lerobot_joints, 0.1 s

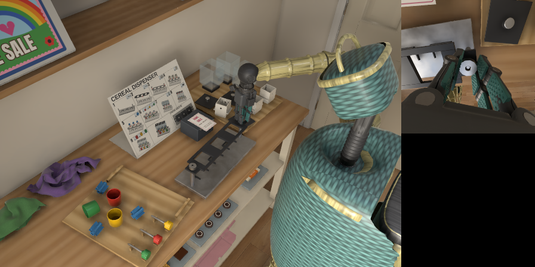R joints 101 78 76 125 90 86 72, 569 -396 140, 0 0 -100, -42 -91 0, 26. Torso joints 692. Base. Camera -26 795 1229, 42 -61 -67, -81 -59 3
{"j1.pos": 100.7, "j2.pos": 77.6, "j3.pos": 75.8, "j4.pos": 124.9, "j5.pos": 89.8, "j6.pos": 85.6, "j7.pos": 71.8, "grip.pos": 23, "t1.pos": 692.4, "forward.pos": 0.0, "left.pos": 0.0, "turn_left.pos": 0.0}

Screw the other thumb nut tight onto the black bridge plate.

{"j1.pos": 101.6, "j2.pos": 77.3, "j3.pos": 74.8, "j4.pos": 125.0, "j5.pos": 89.4, "j6.pos": 85.7, "j7.pos": 97.0, "grip.pos": 16, "t1.pos": 692.4, "forward.pos": 0.0, "left.pos": 0.0, "turn_left.pos": 0.0}
